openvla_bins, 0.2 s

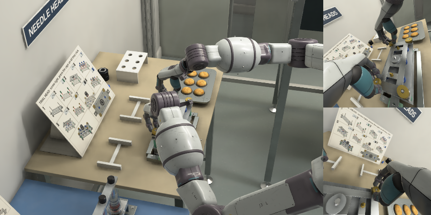R 31 -53 1956, 1 77 64, -83 -35 44, 16, tips 20 40 152, 34 77 153, 8 77 153. L -21 87 1801, 2 77 64, 49 55 -68, 18, tips 20 -39 153, 34 -76 154, 8 -78 154. Base. Camera 1349, -3 -77 -64

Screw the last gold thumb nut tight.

128 128 128 129 129 129 0 129 126 129 128 129 128 128 128 128 128 128 128 128 128 128 5 128 128 128 128 128 128 128 128 128 128 128 128
